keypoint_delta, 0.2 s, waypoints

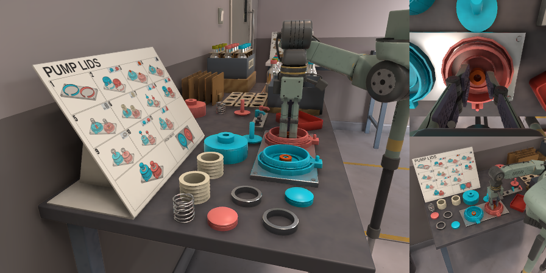R 223 269 757, 0 100 0, 29 0 96, 27. Base. Camera 315, -1 35 94, 100 2 0

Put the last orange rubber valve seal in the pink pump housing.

R500500500498500493502500507 B500500500
